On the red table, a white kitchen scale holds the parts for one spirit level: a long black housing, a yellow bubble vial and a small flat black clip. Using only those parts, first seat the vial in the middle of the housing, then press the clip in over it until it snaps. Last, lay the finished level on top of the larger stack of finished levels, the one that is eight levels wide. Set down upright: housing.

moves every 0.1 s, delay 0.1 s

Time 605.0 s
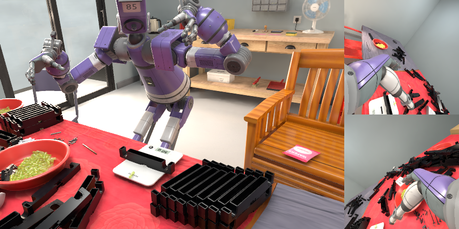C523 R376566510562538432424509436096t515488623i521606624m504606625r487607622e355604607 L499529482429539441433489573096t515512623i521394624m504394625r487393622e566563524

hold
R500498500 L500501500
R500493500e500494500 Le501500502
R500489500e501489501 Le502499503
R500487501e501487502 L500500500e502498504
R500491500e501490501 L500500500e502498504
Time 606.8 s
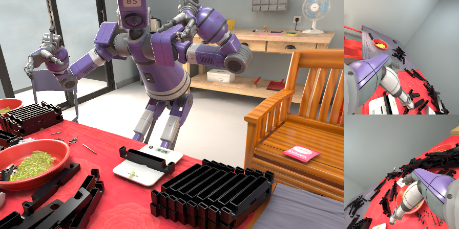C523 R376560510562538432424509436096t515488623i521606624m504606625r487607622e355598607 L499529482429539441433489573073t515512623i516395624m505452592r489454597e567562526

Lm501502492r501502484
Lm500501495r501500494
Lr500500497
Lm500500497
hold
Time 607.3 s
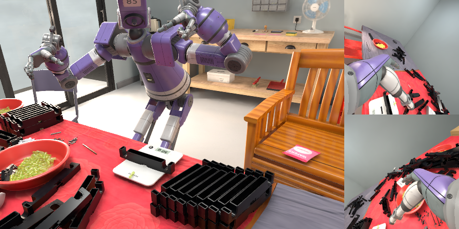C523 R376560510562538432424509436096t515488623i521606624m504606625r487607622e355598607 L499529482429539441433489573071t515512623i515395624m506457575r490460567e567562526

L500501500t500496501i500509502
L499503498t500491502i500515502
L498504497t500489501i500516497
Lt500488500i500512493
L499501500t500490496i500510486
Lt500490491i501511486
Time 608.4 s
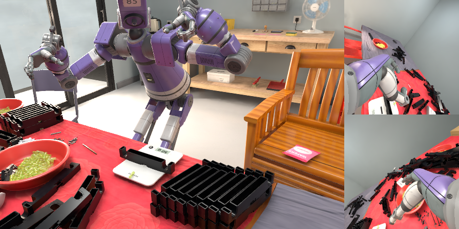C523 R376560510562538432424509436096t515488623i521606624m504606625r487607622e355598607 L499530481429539441433489573028t516484608i516424608m506456575r490460566e567563526

L507508486502501497500t500499499i500502499r500500499e498512499
L509512481503502496500t500499500i500501500e495516497
L510516476504503494500i500501500e495518497
L510522471505504493500t500498500i500503499m500500497r500499498e495522498
L510529467505505492500t500499500i500500499m500500499r500500501e491524497
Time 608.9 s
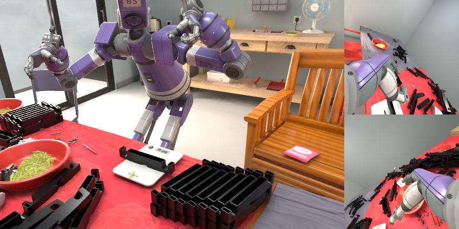C523 R376560510562538431424509436096t515488623i521606624m504606625r487607622e355598607 L502534474430545444434489574024t516481606i517427607m506456575r490460566e566569526

L508535465505506490500i500499500m500500501r500500501e489526496
L504543462506508488500m500500502e485528493
L498549462506510487500m500500501e481529491
L491555463506513485500e478529490
L483559466506515484500e475528489
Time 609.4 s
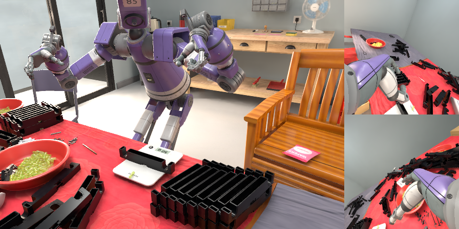C523 R376560510562538431424509436096t515488623i521606624m504606625r487607622e355598607 L506556454435565461444493582023t516480606i517427607m506456575r490460566e559583523

L476562469505517482500e472526488
L468563473504520481500e468524486
L461560478503522481500e467521486
L456558482502523480500e465518486
L455551487500523480500e466514487
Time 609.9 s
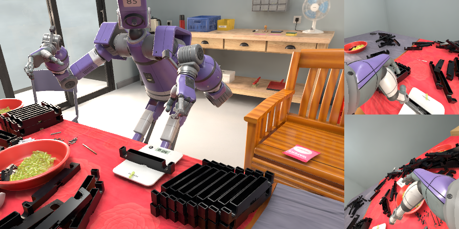C523 R376560510562538431424509436096t515488623i521606624m504606625r487607622e355598607 L492589440452587488474498596023t516480606i517427607m506456574r490460566e543596516

L455545491498524480500e467511488
L457538495498523481500e469508489
L460531497497521483500e472505490
L466524498497517486500e477503492
L472520499497515487500e480502494
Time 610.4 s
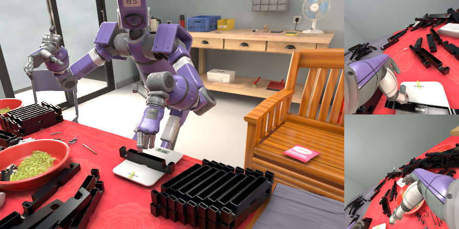C523 R376560510562538431424509436096t515488623i521606624m504606625r487607622e355598607 L470613435483599501515502599023t516480606i517427607m506456574r490460566e526601509

L479514500497512490500
L486508501498508494500
L493504500499504497500
hold
hold
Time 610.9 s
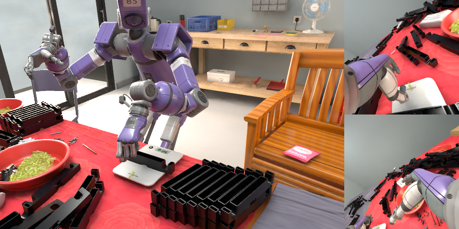C523 R376560510562538431424509436096t515488623i521606624m504606625r487607622e355598607 L461619435499600499534502594023t516480606i517427607m506456574r490460566e519601507

hold
L501508499
L502517498500499500500
L502524498
L502525498500499500500
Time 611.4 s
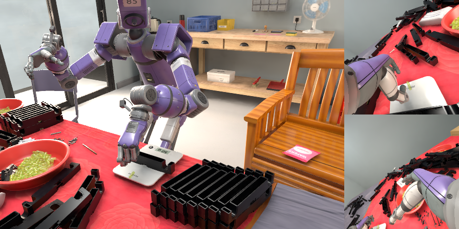C523 R376560510562538432424509436096t515488623i521606624m504606625r487607622e355598607 L461624435499600498534502594023t516480606i517427607m506456574r490460566e520602508

L502524499
L501521499
L500517500
L500514500
L500510500
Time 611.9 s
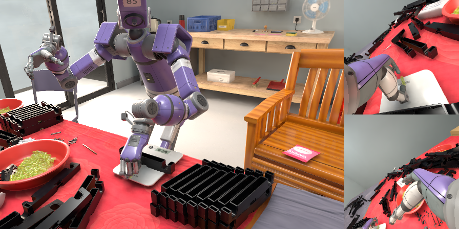C523 R376560510562538432424509436096t515488623i521606624m504606625r487607622e355598607 L462635434500600499533501594023t516480606i517427607m506456574r490460566e520606511

L500507500
L500504500
hold
hold
Lt501497500i500503500
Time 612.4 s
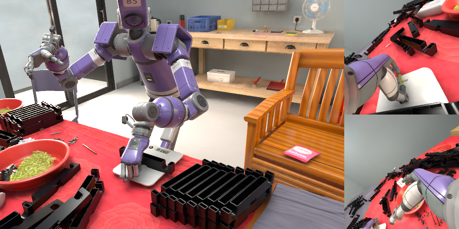C523 R376560510562538431424509436096t515488623i521606624m504606625r487607622e355598607 L462638434500600498533502594023t516480606i517427607m506456574r490460566e520607512

Lt501492500i501508500
L500500500t501492501i500504500
Lt500497500i500502499m500500498r500500498
Lt500499500i500501499m500500497r500500497
Lt500500499m500500497
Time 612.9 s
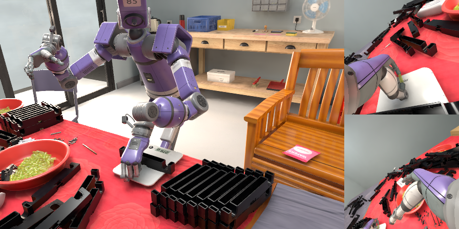C523 R376560510562538432424509436096t515488623i521606624m504606625r487607622e355598607 L462637434500600499533501594015t517474606i517431607m506456573r490460565e520607512

Lm500500497r500500497
Lt500498500i500503500m500500497r500500497
Lm500500497
Lm500500497r500499498
Lt501497499m500500497r500499498
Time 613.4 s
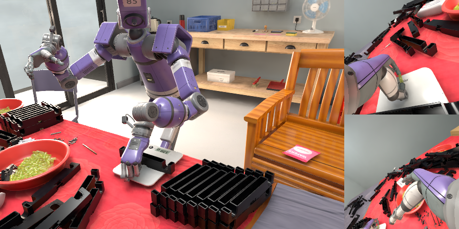C523 R376560510562538432424509436096t515488623i521606624m504606625r487607622e355598607 L462638434500600498533502594014t517474606i517433607m506456569r490460561e520607512

Li501503499
Lr500499499
L500499500
L500490500
L500480500500499500500
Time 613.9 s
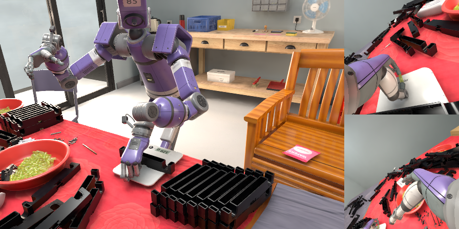C523 R376560510562538432424509436096t515488623i521606624m504606625r487607622e355598607 L462637434500600499533501594013t517473606i518433608m506456566r490458559e520607512

L502471502500496500500
L504470505500492499500
L505480508501484497500
L505492510502476496500
L505499511502472495500
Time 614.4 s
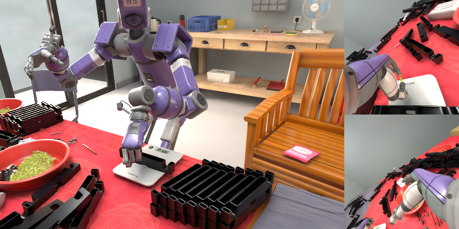C523 R376560510562538431424509436096t515488623i521606624m504606625r487607622e355598607 L464625437502600499516500599013t518473606i518433608m506456566r490458559e519605509

L507500512502471495500
L507501512502471495500
L507502512502472495500
L506501511501476495500
L504500508501482496500e478505502
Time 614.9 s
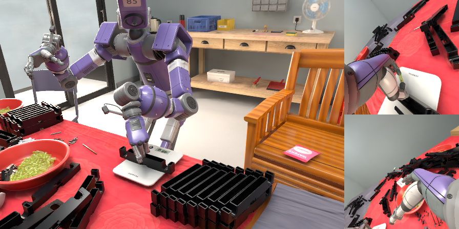C523 R376560510562538432424509436096t515488623i521606624m504606625r487607622e355598607 L468625443509599505465498594013t518473606i518433608m506456566r490458559e509606508

L503498505500483497500e451520518
L504500507501481497500e431524529
L507504512503476495500e431514529
R500500500 L508504513503475494500e444501521
L507502511502478495500e459495513
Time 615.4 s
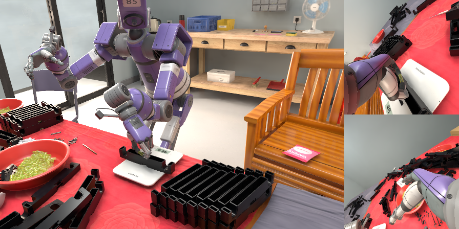C523 R376560510562538431424509436096t515488623i521606624m504606625r487607622e355598607 L470625447511599511436499577013t518473606i518433608m506456566r490458559e484613517

L505501508501483496500e472494508
L503501505500488497500e482494504
L502500503500493498500e489496502
hold
L500501500500499499500
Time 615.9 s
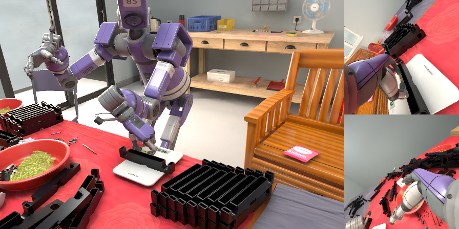C523 R376560510562538431424509436096t515488623i521606624m504606625r487607622e355598607 L473625452512598516417501555013t518473606i518433608m506456566r490458559e470611521

L500500499
hold
L500503500
L500509500
L500513500e505504502
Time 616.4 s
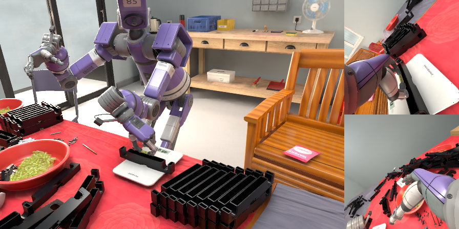C523 R376560510562538431424509436096t515488623i521606624m504606625r487607622e355598607 L473626451513598516416502555013t518473606i518433608m506456566r490458559e469611521

L500513500
L500511500
L499508500
L500504500
L500502500
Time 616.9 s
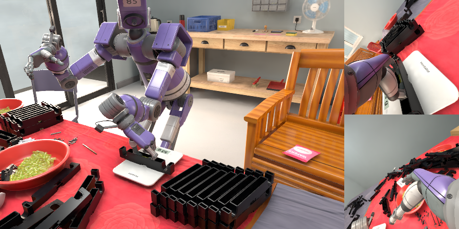C523 R376560510562538432424509436096t515488623i521606624m504606625r487607622e355598607 L473632451513598516416502555013t518473606i518433608m506456566r490458559e471613523

hold
L500500500501500500500
hold
hold
Lt500499500i500502500
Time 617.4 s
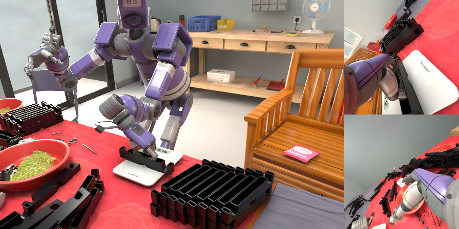C523 R376560510562538432424509436096t515488623i521606624m504606625r487607622e355598607 L473632451513598517416501555013t518473606i518433608m506456566r490458559e471612523

Lt499500500i500501500
Lt500501500i500499500
Lt500502500i500498500
Lt500503500i500497499
Lt500504500i500497499
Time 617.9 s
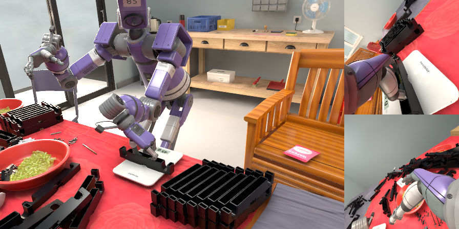C523 R376560510562538432424509436096t515488623i521606624m504606625r487607622e355598607 L473632451513598517416501555016t517475606i518431608m506456566r490458559e471612523

Lt499504500i499496500m500500502r500501502
Lm500500505r500501504
Lm500500506r500501505
Lm500500505r500501504
Lm500500503r500500503
